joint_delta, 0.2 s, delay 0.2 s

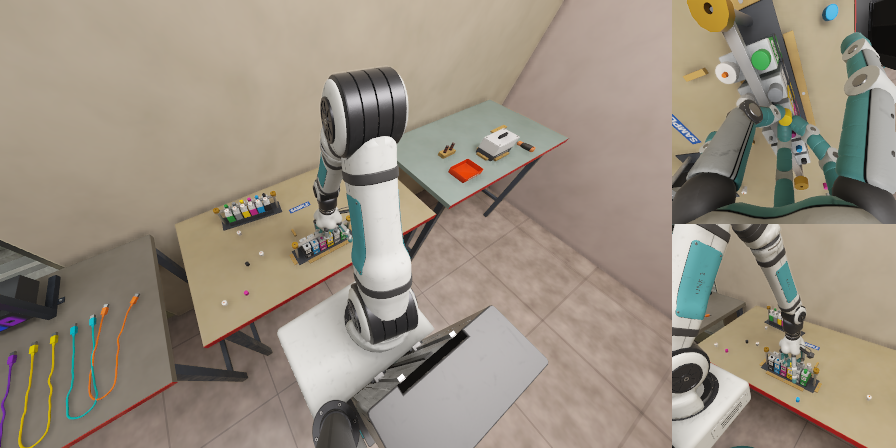R joints 14 24 130 0 25 -120, 440 -93 100, 1 -1 -100, -29 96 -1, 9, tips 0 -12 146, 89 -29 145, 8 11 146, -6 10 147, -89 -29 145. Torso joints 786. Base. Camera 0 148 862, 49 -31 -82, -53 -85 0

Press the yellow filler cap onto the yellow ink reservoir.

R500527495499480499491t500522484i500500500m488483487r513481485l500500500 T498 B500500500
